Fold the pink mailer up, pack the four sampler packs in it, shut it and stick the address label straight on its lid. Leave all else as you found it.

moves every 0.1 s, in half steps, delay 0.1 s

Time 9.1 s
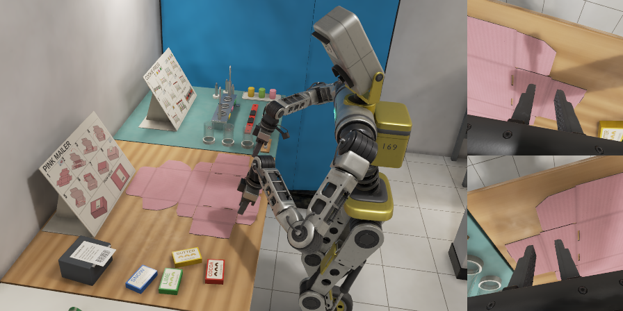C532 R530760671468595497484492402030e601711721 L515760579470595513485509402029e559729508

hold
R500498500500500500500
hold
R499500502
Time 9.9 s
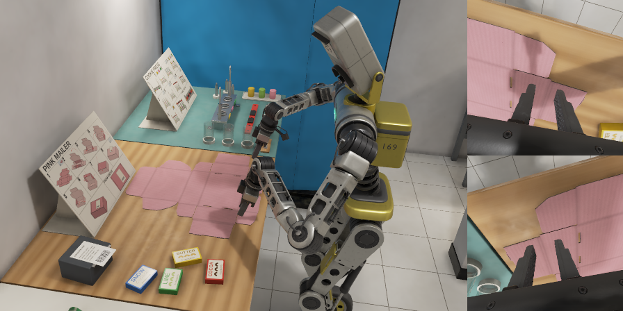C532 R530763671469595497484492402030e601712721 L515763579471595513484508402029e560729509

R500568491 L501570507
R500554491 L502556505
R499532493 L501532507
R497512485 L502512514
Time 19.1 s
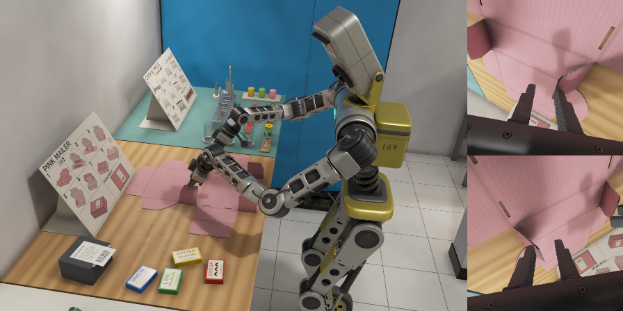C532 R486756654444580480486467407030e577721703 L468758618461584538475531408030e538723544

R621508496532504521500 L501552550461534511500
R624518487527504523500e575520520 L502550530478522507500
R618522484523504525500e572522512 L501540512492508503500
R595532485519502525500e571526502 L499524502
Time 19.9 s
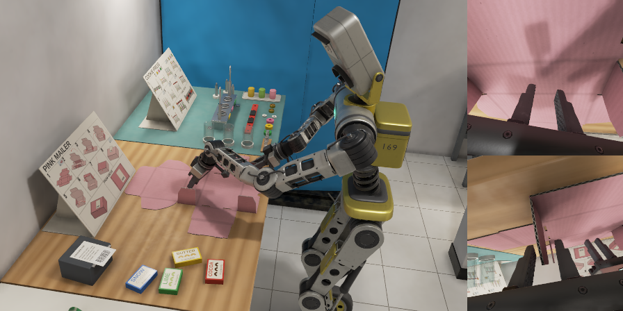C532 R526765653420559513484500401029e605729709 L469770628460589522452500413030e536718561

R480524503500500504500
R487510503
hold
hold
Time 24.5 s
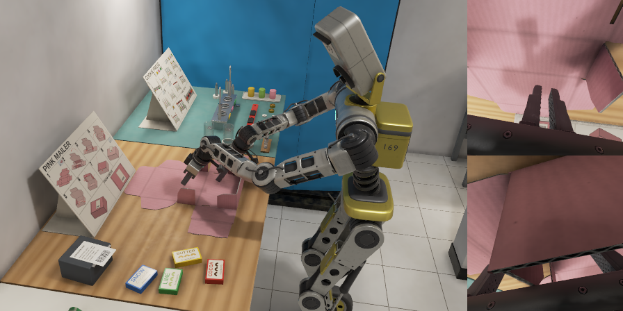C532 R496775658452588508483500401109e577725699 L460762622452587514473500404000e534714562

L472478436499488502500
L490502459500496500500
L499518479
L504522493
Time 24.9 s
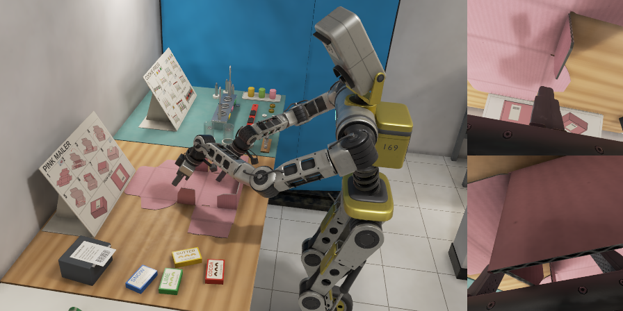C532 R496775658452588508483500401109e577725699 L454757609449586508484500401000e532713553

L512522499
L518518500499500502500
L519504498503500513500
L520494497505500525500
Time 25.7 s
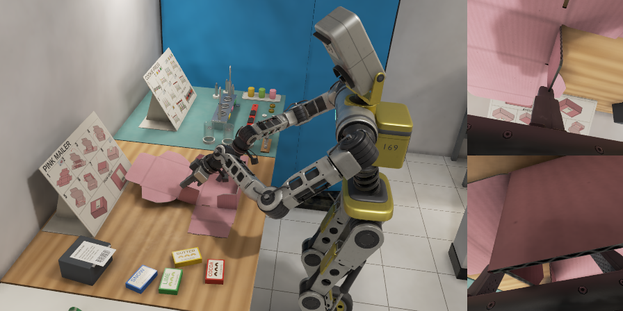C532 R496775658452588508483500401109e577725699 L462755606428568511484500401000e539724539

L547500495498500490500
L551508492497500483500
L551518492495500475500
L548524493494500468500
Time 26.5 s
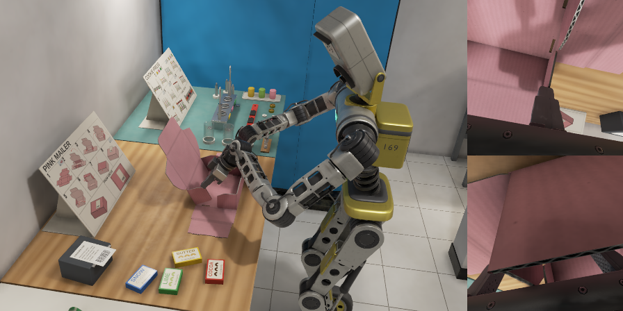C532 R496775658452588508483500401109e577725699 L482754603443581510484500401000e542726534

L525538495497500480500
L520536497497500487500
L510530498
L500518500
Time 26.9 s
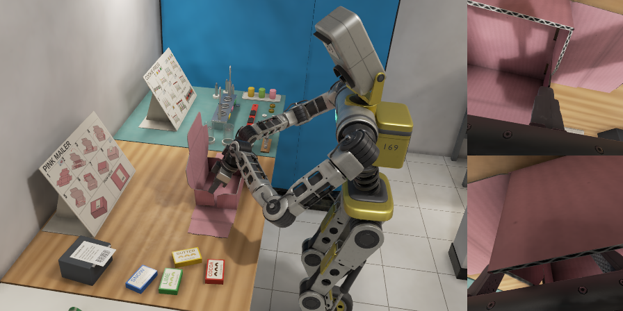C532 R496775658452588508483500401109e577725699 L488759602454589508484500401000e542726534

hold
hold
R498522504498498499460
R495508506501498498460
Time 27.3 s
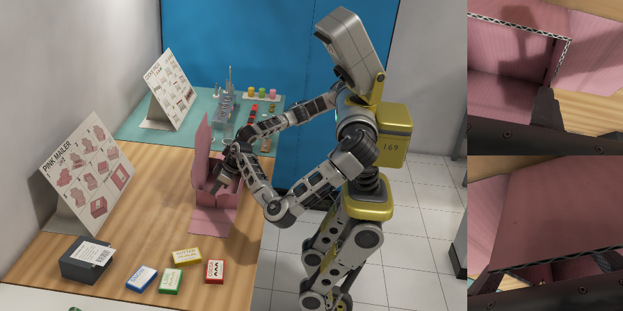C532 R496775658452588508483500401109e577725699 L489760602455589508484500401000e543727534

R489504508502498505460 L493510501
R488502510503500513460
R494502504499500511460
R497506501500498504460
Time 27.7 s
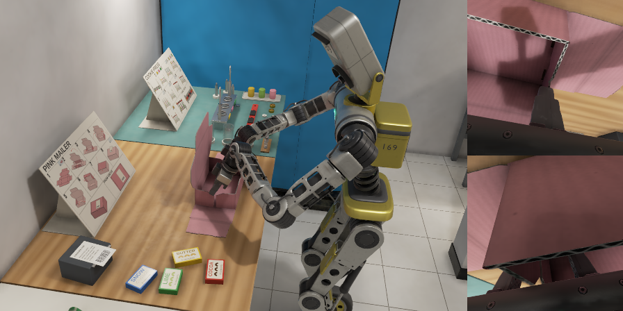C532 R494774659450586509484501401041e577725700 L488761602455589507484500401000e543727534

hold
hold
hold
L500504500
L504484497
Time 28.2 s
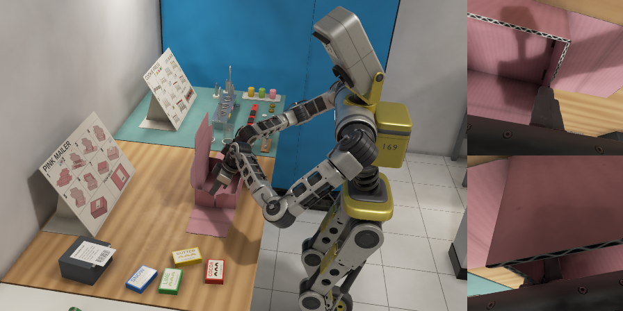C532 R493774659448585509484500401003e578725700 L488761602455589507484500401000e543727534

L508464493
L505470494
R503508499500500500500 L501490498
hold
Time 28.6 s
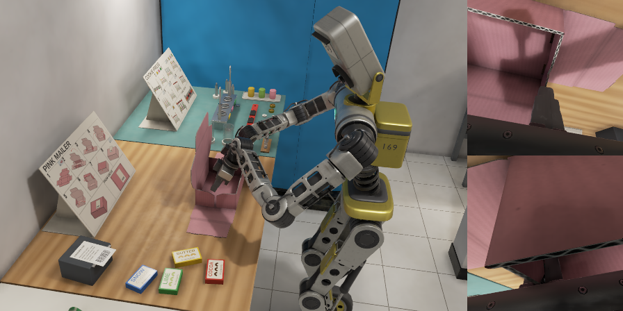C532 R493774659448585508484500401003e578725700 L490755601455589507484500401000e542726533

hold
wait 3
L499504502
hold
L500502500
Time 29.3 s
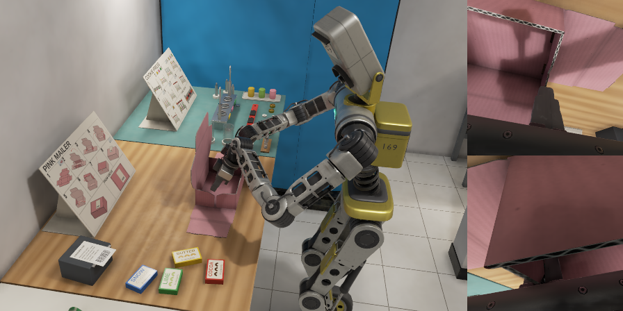C532 R493774659448585508484500401003e578725700 L490756601455589507484500401000e542726533

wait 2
L498504477503500499540
L497508449505500498540
L494514414508500497532
L493520391511500496500
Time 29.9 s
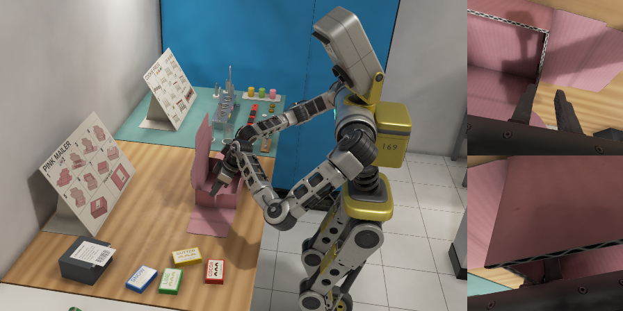C532 R493774659448585508484500401003e578725700 L489756596456589509484502401040e544726528

L492532384511500496500
L491548394508502497500e551482409
L492564424
L493570452503500499500
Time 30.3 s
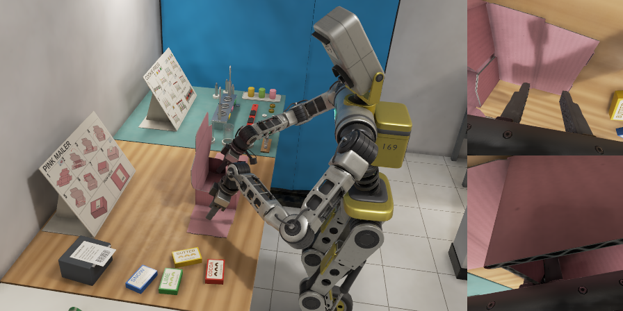C532 R493774659448585508484500401003e578725700 L488763572458589516483510402046e554724507

L497556479
L499534497
L503516517
L504506527
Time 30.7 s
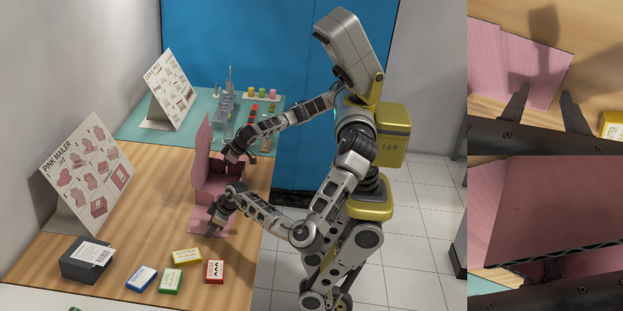C532 R493774659448585508484500401003e578725700 L487775566458589517483511402046e559725504

L504500527504500497500
L503490517505500498500
L502476514507502499500
L503464517507502499500
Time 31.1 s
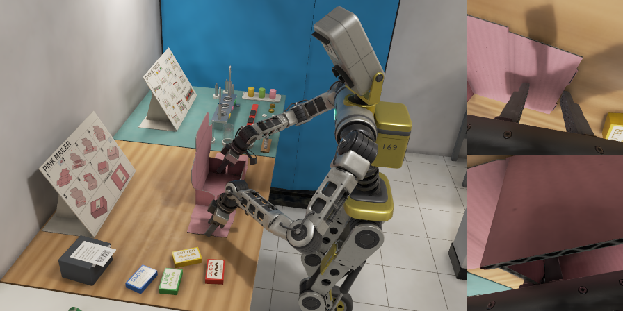C532 R493774660448585509484500401003e578725700 L487774569458589516484510402048e558726506

L503456524507502499500
L505452534510502498500
L507454544510502498500
L509458554510500498500
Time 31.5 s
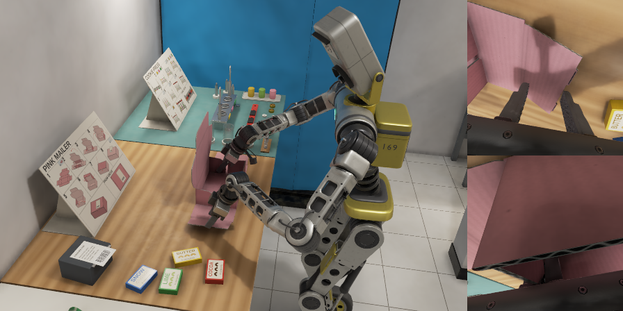C532 R493774660448585509483500401003e578725700 L488765571459589519484514402048e556724505

L510468564510502498500
L510482568510502498500
L512498569510502498500
L509510556508502497500
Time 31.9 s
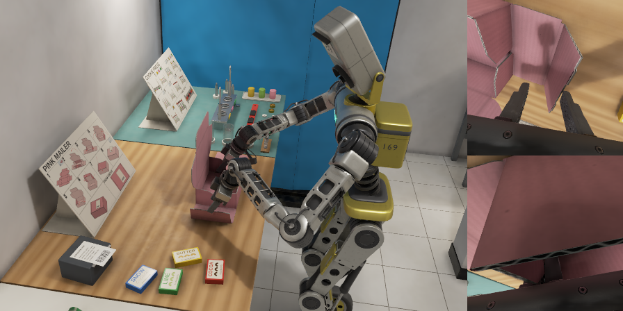C532 R493774660448585510483501402003e578725700 L490756582459588523484518403047e552725511

L497514487506502496500
L484512413505500496500
L479516382506500496500e543464412
L479518386510500498500
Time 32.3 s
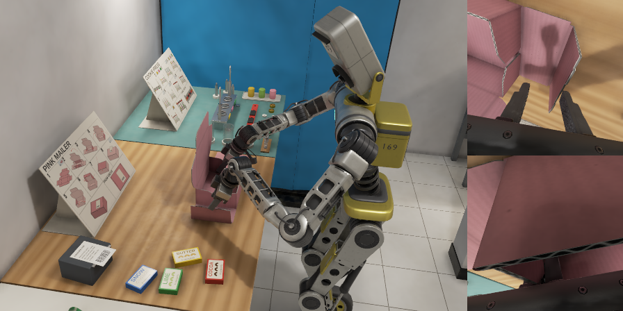C532 R493774660448585509483500401003e578725700 L489757579460588526484522404046e554725509

L485542389510500498500
L490564396510500498500
L495546435
L497516479
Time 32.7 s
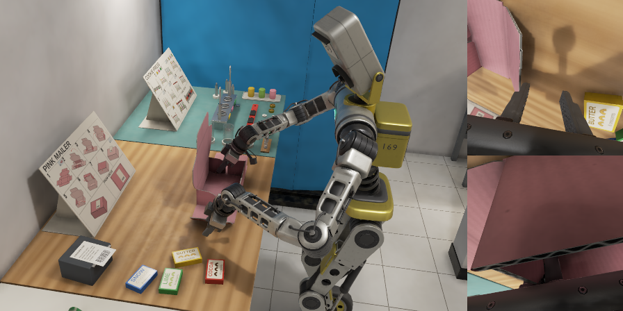C532 R493774659448585509484500401003e578725700 L486766555461586533484529406046e565718493

hold
L499500502
hold
hold
hold
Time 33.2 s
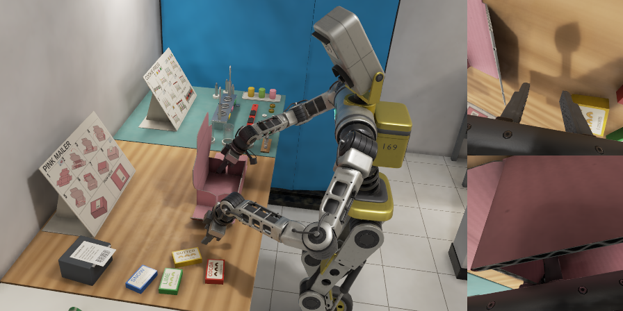C532 R493774659448585508484500401003e578725700 L486767552461586533484529406046e566717492

L499500502
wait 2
L506520519488500501508
L510536534480500503500
L509526540
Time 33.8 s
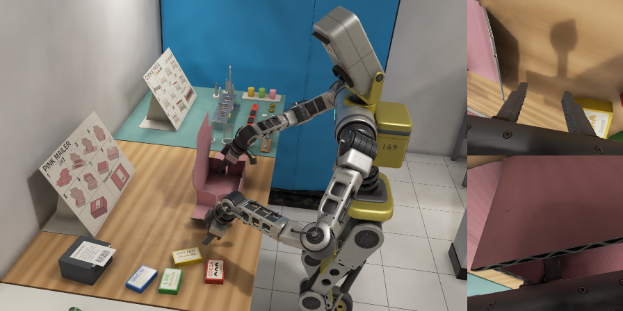C532 R493774659448585508484500401003e578725700 L487770555461587528484524404054e565719494

L506506537503500499500
L507496535520500497500
L506492537531500496500
L505492538534500495500
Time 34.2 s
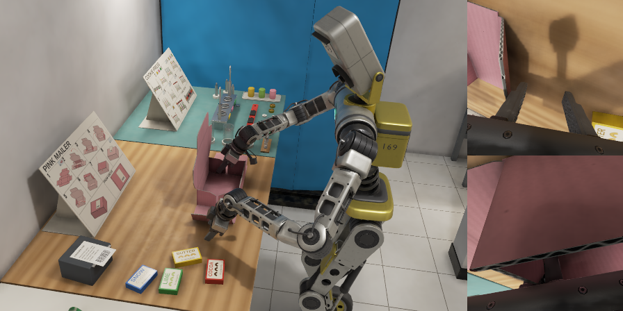C532 R493774659448585508484500401003e578725700 L488771563461586534485530406054e564723498

L502492539531500496500
L499492538520500497500
L500494540513500496500
L501490547527500496500
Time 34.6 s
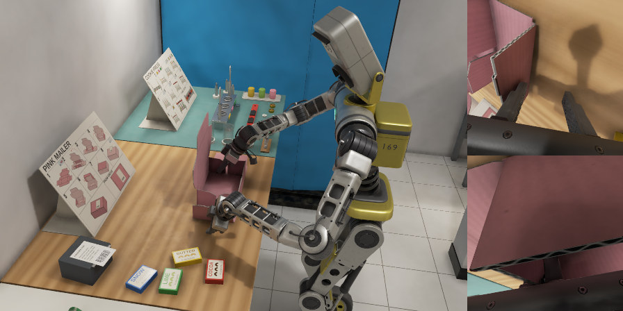C532 R493774659448585509484500401003e578725700 L488769571464579550486548413054e565725499

L502486553544500493500
L501480555547500492500
L501478555541500494500
L503478555530500495500
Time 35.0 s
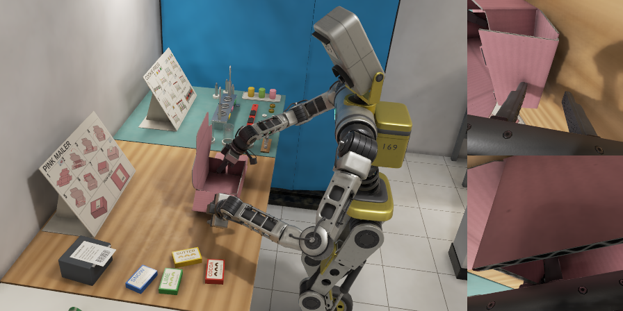C532 R493774660448585509483500401003e578725700 L489766582467562571489572431054e566729502

L508478556517500497500
L508480556500500500500
L508484556486500502500
L506486550476498503500
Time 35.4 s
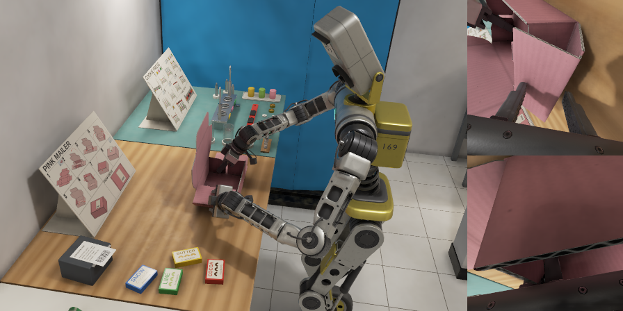C532 R493774660448585509483500401003e578725700 L490761594468557576490577438054e566732507

L506486546470498507500
L502490544463498510500
L500494540458498512500
L498498535457496514500
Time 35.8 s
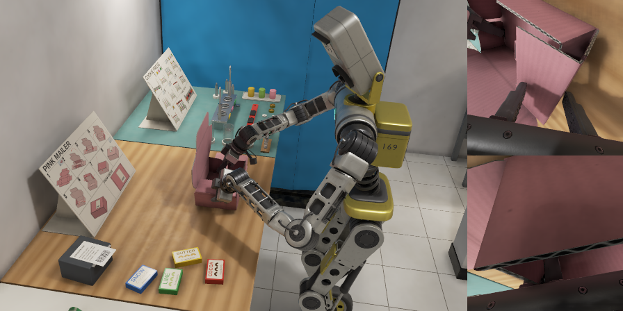C532 R493774660448585509483500401003e578725700 L491758603463571560487559421055e558732514

L495502527459494515500
L494508520461496516500
L495514515463498515500
L496522512465500511500
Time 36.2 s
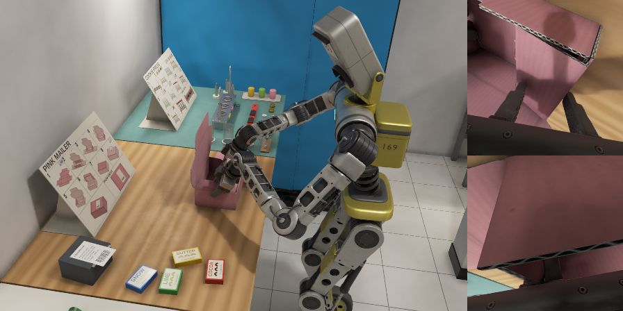C532 R493774660448585509483500401003e578725700 L491759608453582534485530406056e550732526

L500530509468500506500
L499540506469502504500
L502546501471502503500
L500546496484502501500e497502510
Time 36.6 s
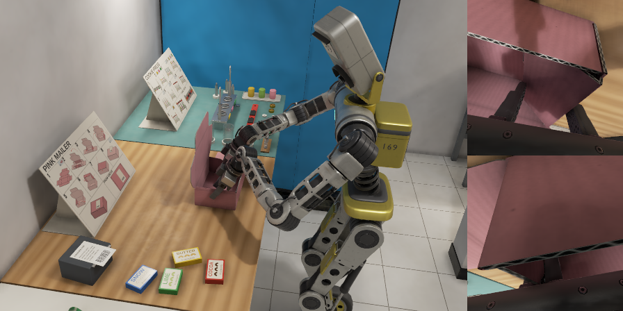C532 R493774660448585509483500401003e578725700 L490765608447584512485504401056e546731535

Re499498502 L500542491
L498530490
hold
L499506497500500500497
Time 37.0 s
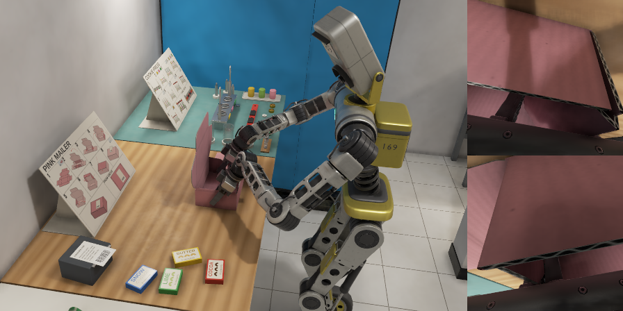C532 R493774659448585509484500401003e578725700 L490770607447585508484500401055e546731536

L499506497500500500496
L498506499500500500490
hold
L499506502502500501508
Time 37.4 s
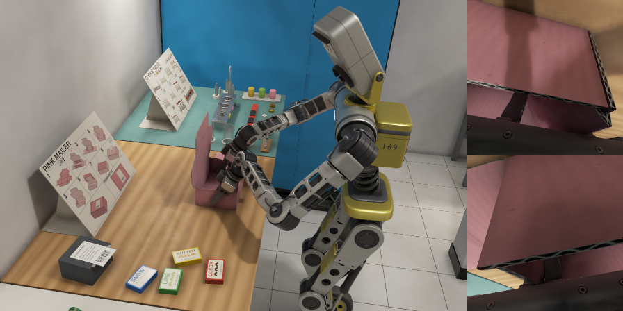C532 R493774660448585509484500401003e578725700 L490771607448585508484500401046e546731536

hold
hold
hold
L498506495500500500460
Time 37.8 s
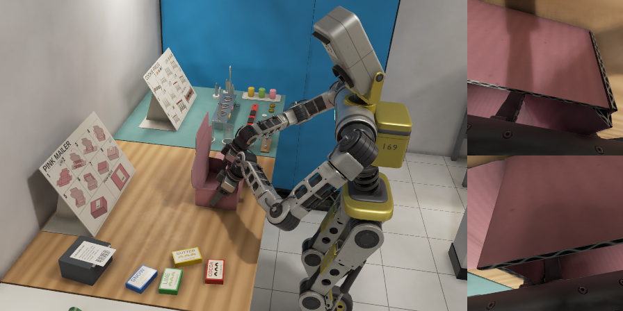C532 R493774660448585509484500401003e578725700 L490771607448585509484500401054e546731536

L497506492499500502460
L497506487497500501460
L498506490497500501490
L499504493496500503490
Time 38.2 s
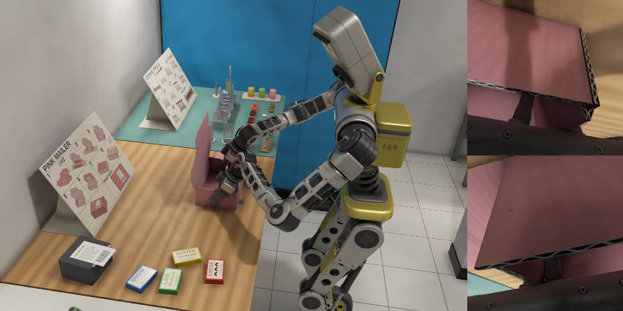C532 R493774660448585509483500401003e578725700 L490771605448585508484499401029e547731535

L497504487495500502490
R502508496 L496504487493500501490
L496504489492500503490
L497502492495500502490
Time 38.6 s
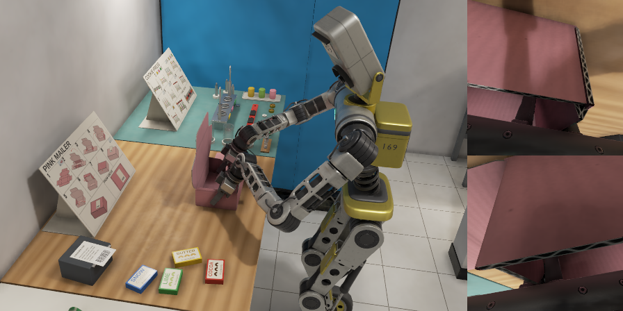C532 R493774659448585509484500401003e578725700 L490771604448585506484497401022e547731534

L497502496497500501490
L497502496497498501490
L498502499496498500491
L498504499495500502492
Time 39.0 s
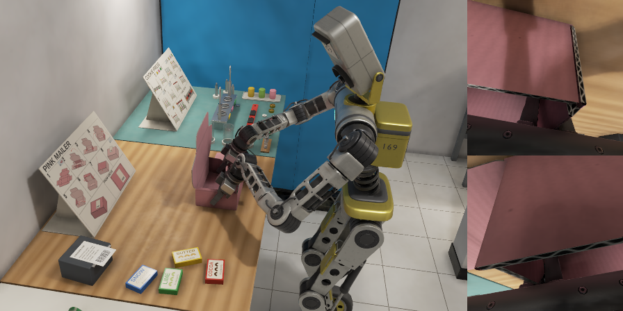C532 R493774659448585509484500401003e578725700 L490771603447585506484497401015e547731533

L497504501495500502493
L499504502496498500493
L499502502496498500494
hold
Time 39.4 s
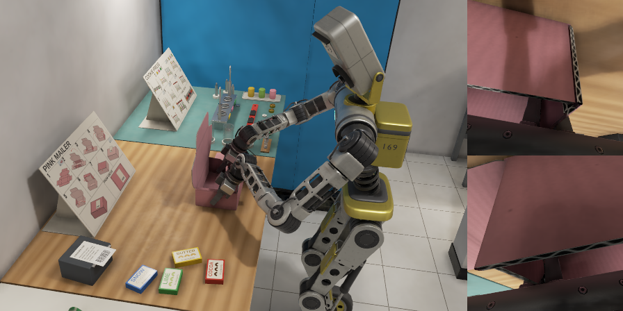C532 R493774659448585509484500401003e578725700 L489771602448585506484497401012e547731533

hold
hold
hold
hold
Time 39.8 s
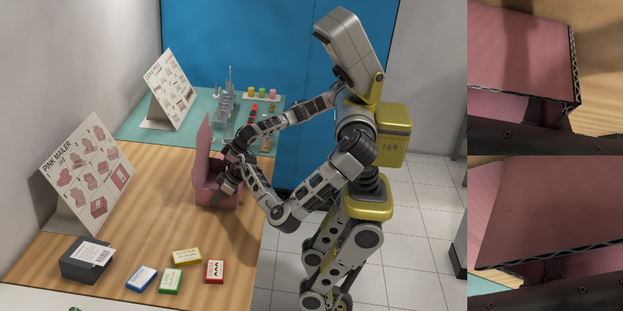C532 R493774659448585509484500401003e578725700 L489771602448585506484497401011e547731533

hold
hold
hold
hold
